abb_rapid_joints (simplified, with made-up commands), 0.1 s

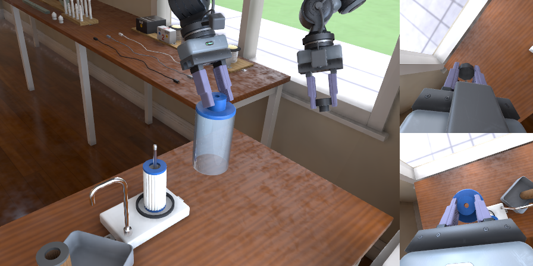R joints 61 15 -94 107 -54 -54 -59, 399 98 1151, 44 35 -83, 62 -78 0, 38. L joints 70 80 -130 135 -4 -63 78, 309 345 1118, 50 17 -85, -24 -91 -33, 34. Torso joints 726. Base. Camera 1053 73 1470, -85 -1 -53, -5 100 6
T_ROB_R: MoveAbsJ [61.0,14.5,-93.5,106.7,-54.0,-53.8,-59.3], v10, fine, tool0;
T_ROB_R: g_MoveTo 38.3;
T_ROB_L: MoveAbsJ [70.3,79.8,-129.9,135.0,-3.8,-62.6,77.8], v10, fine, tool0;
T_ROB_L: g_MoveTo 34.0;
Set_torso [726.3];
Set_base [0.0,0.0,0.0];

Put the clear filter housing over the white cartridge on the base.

T_ROB_R: MoveAbsJ [63.0,19.9,-90.6,115.4,-64.1,-54.4,-48.2], v400, fine, tool0;
T_ROB_R: g_MoveTo 28.6;
T_ROB_L: MoveAbsJ [70.2,79.6,-129.8,135.0,-3.8,-62.8,77.9], v10, fine, tool0;
T_ROB_L: g_MoveTo 1.4;
